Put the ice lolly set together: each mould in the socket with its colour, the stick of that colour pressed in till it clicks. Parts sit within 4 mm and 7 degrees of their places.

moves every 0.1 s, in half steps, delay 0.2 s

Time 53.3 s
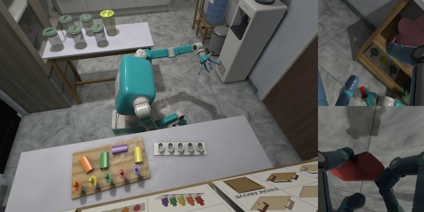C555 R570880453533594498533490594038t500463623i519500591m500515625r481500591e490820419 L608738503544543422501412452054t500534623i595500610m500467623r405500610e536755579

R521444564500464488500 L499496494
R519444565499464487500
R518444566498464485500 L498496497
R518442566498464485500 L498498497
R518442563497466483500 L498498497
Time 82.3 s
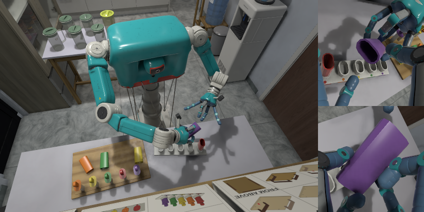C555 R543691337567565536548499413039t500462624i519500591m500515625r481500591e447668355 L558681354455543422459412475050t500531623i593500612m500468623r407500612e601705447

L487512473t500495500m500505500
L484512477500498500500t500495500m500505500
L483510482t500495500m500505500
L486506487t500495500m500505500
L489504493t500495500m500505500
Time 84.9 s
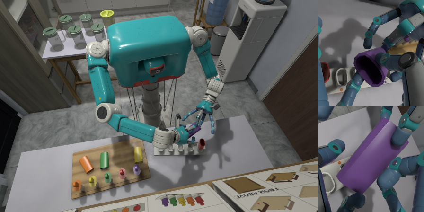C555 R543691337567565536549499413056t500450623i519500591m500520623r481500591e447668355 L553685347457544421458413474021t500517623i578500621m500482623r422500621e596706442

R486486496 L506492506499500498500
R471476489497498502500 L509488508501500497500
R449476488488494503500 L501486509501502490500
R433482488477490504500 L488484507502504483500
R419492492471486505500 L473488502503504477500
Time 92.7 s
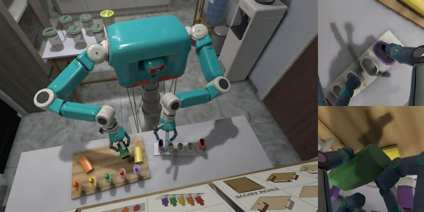C555 R468708332531590471583489555039t500462623i519500591m500515625r481500591e380662366 L518699338478588458403478505053t500533623i595500610m500467623r406500610e587668396

R600478525491472489500 L570464505504508535500i501500499
R600478525490472487500 L570464505506508534500
R601480527488472488500 L570468505506510534500
R601480527488472488500 L572470504506510534500
R603480526487472486500 L575470505506510534500
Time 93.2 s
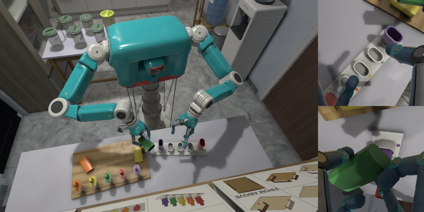C555 R496702339548584473564488576039t500463623i519500591m500515625r481500591e397667358 L536690340448578465415449511054t500533623i596500609m500466623r404500609e606672409

R602480524487472486500 L575470505506510534500
R601480522486474487500 L572472504506510534500
R600480521485474486500 L572474504508512534500
R602478520485476486500 L572474504508512534500
R596474514484478488500 L568478502507512533500
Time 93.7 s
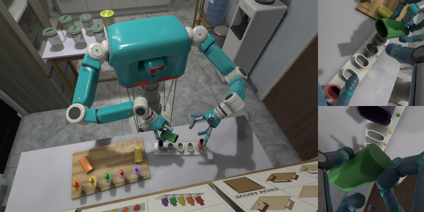C555 R524698345564574478541492591039t500463623i519500591m500515625r481500591e417670353 L556683341423559476437424515054t500533623i596500608m500466623r404500609e615674419

R587472510484478488500 L558482501508510530500
R567474503491484492500 L528494500506508522500
R542478496494492494500 L502502499503506512500
R520486498 L493502500
hold
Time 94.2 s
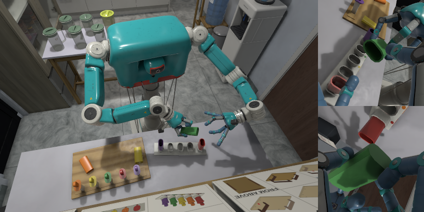C555 R542692345572567480528499596039t500463623i519500591m500515625r481500591e433667352 L565680341411543484455412515054t500533623i596500608m500466623r404500609e614675420

L497498502
R498496501
hold
hold
hold
hold
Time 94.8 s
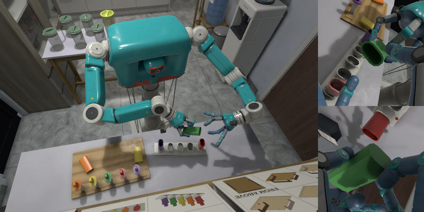C555 R543692345572567480528499596039t500463623i519500591m500515625r481500591e433667352 L564681341411543484455412515054t500533623i596500608m500466623r404500609e614676419

R499496503
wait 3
L490500499t500495500m500505500
L480506498
L471510498t500495500
L470512501497498499500t500495500m500505500
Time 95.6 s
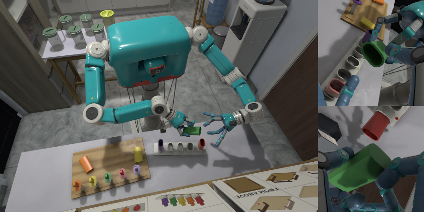C555 R543691345572567480528498596039t500463623i519500591m500515625r481500591e433667352 L562681340411543484454412515047t500530623i596500608m500469623r404500609e613676419

L471512503t500495500m500505500
L474510503t500495500m500505500
L479506503t500495500m500505500e487514498
L486504504t500495500m500505500
L492502502t500495500m500505500
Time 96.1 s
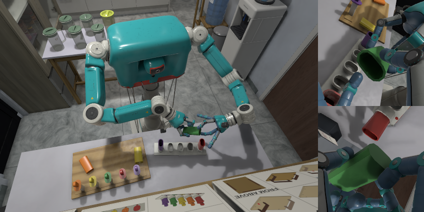C555 R543691345572567480528498596039t500463623i519500591m500515625r481500591e433667352 L555685340412543483454413516033t500523623i596500608m500476623r404500609e610680419

Lt500495500m500505500
Lt500495500m500505500
Lt500499500m500501500
Lt500496498i499500501m500508497
Lt500491495i495500504m500515492r503500503
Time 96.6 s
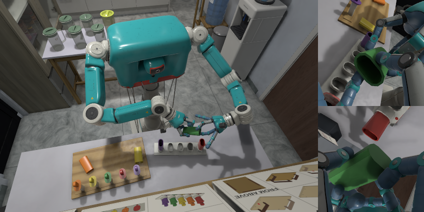C555 R543691345572567480528498596039t500463623i519500591m500515625r481500591e433667352 L555686340412543483454413516024t500517624i596500608m500480624r404500609e610680419

Lt500488493m500519490r505500504
Li495500504r505500504
Rt500489500m500502500 Lt500488494i495500504r505500504
Rt500487500m500504500 Li495500504r505500504
Rt500487500 Li494500504r505500504
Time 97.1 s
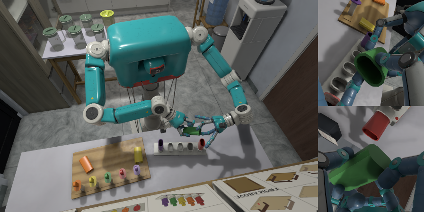C555 R543691345572567480528498596041t500461623i519500591m500515625r481500591e433667352 L554686340412543483454413516021t500516622i591500613m500482623r409500613e610680419

Rt500492500m500502500 Li494500504r506500504
Rt500498500m500501499 Li494500504r504500503
Rt500501500m500502499 Li494500503
Rt500502500 Li495500503r502500501
Rt500502500m500501499 Li496500502r501500500
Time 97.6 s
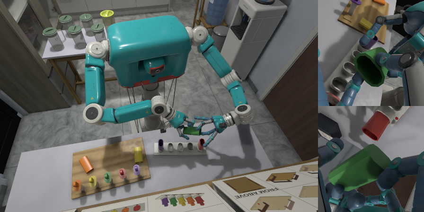C555 R543691345572567480528498596057t500448623i519500591m500519624r481500591e433667352 L555686340412543483454413516021t500516622i582500619m500482623r415500618e610680419

Li496500502
Lr502500501
Lr505500502
hold
Li498500501r504500502
R497496502 L501496502r504500502
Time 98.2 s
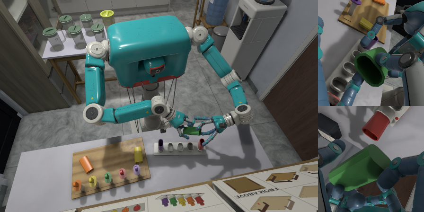C555 R543691345572567480528498596056t500450623i519500591m500520623r481500591e433667352 L555686340412543483454413516021t500516622i577500621m500482623r422500620e610680419

R487486505 L507492500501500497500
R475478508501502502500 L511486496500498496500
R456476507506510506500 L500484493497496488500
R443482505512518509500 L485484495494492478500
R434492499516524512500 L471488498493490472500
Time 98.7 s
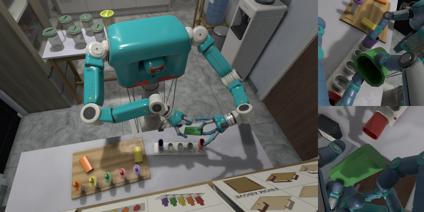C555 R537688346570568479531497595056t500450623i519500591m500520623r481500591e429665351 L556684339414547482450415516021t500516622i575500622m500482623r425500622e611678418

R431504496518526515500 L462494502493490472500
R432512495516528516500 L459498501495490471500
R433514493515530514500 L459498501494490469500
R433516493514530513500 L459498501494492469500
R433520493514530513500 L458498504495492471500
